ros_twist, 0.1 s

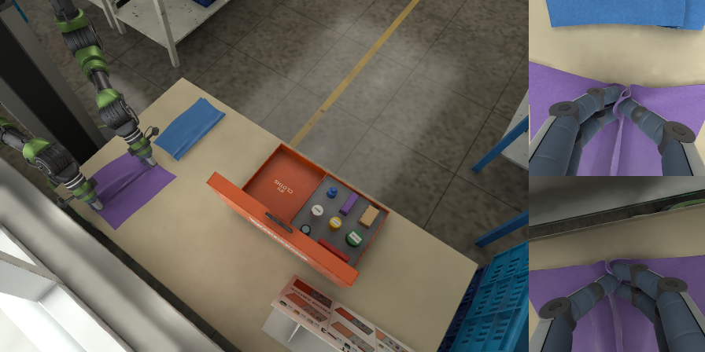R 513 -155 817, -2 -1 -100, -100 6 2, 0, tips 0 -7 144, 12 4 145, -12 4 146. L 524 68 818, -2 0 -100, 100 -4 -2, 0, tips 0 10 146, 12 -4 147, -12 -2 147. Base. Camera 1249 -174 1964, -29 36 -89, 77 64 1

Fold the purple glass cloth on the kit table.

right_twist: {linear: {x: 0.000, y: 0.000, z: 0.000}, angular: {x: 0.00, y: 0.00, z: 0.00}}
right_gripper: {position: 0.000}
right_thumb: {thumb_x: 0.000, thumb_y: 0.000, thumb_z: 0.000}
right_index: {index_x: 0.000, index_y: 0.000, index_z: 0.000}
right_middle: {middle_x: 0.000, middle_y: 0.000, middle_z: 0.000}
left_twist: {linear: {x: 0.000, y: 0.000, z: 0.000}, angular: {x: 0.00, y: 0.00, z: 0.00}}
left_gripper: {position: 0.000}
left_thumb: {thumb_x: 0.000, thumb_y: 0.005, thumb_z: 0.010}
left_index: {index_x: 0.000, index_y: 0.000, index_z: 0.000}
left_middle: {middle_x: 0.000, middle_y: 0.000, middle_z: 0.000}
cmd_vel: {linear: {x: 0.000, y: 0.000}, angular: {z: 0.00}}
